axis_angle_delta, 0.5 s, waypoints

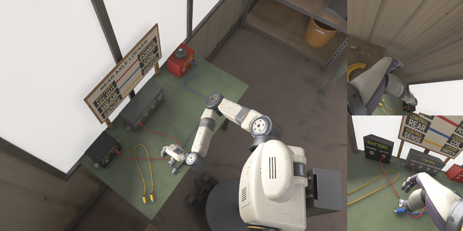R 484 -139 829, 33 13 -93, 71 -68 16, 26, tips 15 26 124, 24 67 126, 6 67 126, -10 40 66, -21 40 59. L 472 280 1370, 79 -54 -29, -42 -82 39, 96, tips 15 12 123, 21 -106 124, 4 -106 125, -13 -107 122, -28 -104 102. Base. Camera 338 229 2265, 10 -39 -92, -99 -16 -4

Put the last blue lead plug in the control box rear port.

right position: -3.6 0.1 -1.9; rotation: -0.27 0.47 0.84 21.5; gripper: 2.7; thumb: 0.0 0.0 0.0; index: 0.0 0.0 0.0; middle: 0.0 0.0 0.0; ring: 0.0 0.0 0.0; little: 0.0 0.0 0.0
left position: 0.0 0.0 0.0
base: 0.0 0.0 0.0
